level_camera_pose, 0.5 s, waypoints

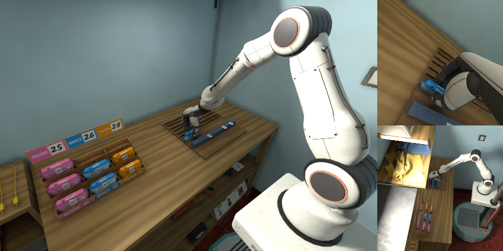R 38 618 790, 6 100 -5, -62 7 78, 18, tips 22 44 176, 34 83 178, 9 83 177, -15 61 79, -31 59 73. Base. Camera 1493, 2 59 81, 100 -4 0
R510654448506600495438507578018t500500500i500500500m500500500r500500500l500500500 B500500500

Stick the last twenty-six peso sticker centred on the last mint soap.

R510655448506600495438507578027t500495500i500505500m500505500l501499501
